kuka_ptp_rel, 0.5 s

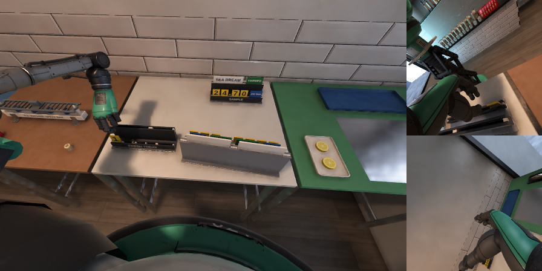R joints 0 42 64 139 -97 77 -78, 335 -363 605, 66 75 6, 75 -63 -20, 96, tips 15 -12 123, 21 106 124, 4 106 125, -13 107 122, -28 104 102. L joints 71 63 -90 65 105 -105 -155, 369 455 134, -1 0 -100, 92 39 -1, 16, tips 15 -31 124, 24 -62 125, 6 -63 125, -10 -41 64, -21 -40 57. Torso joints 440. Base. Head 15 53. Camera 71 19 611, 58 16 -80, 26 -97 0

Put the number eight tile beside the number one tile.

R: PTP_REL {A1 0.01, A2 -0.17, A3 0.32, A4 -0.01, A5 0.24, A6 0.19, A7 -0.18}
L: PTP_REL {A1 0.07, A2 6.03, A3 6.24, A4 12.24, A5 13.35, A6 12.03, A7 36.89}
L: GRIP(16.8)
L: SET_ring({ring_x 0.0, ring_y 1.0, ring_z 0.8})
L: SET_little({little_x -0.2, little_y 0.3, little_z 1.1})
